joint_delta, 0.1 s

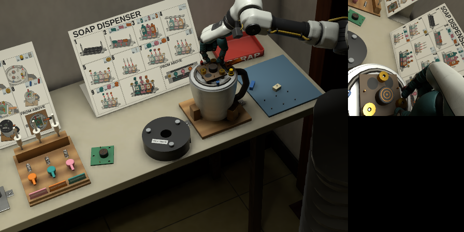R joints 3 42 115 34 -76 18, 453 -383 1005, 0 0 -100, 100 -1 0, 9, tips 16 30 124, 16 64 125, 7 44 66, -10 41 58, -22 39 53. Torso joints 452. Base. Camera 206 1011 2150, 19 -69 -70, -98 -20 -7

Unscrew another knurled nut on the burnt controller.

R551346488235368658495t499504500i500496500m500500509r500499508l501500507 B500500500
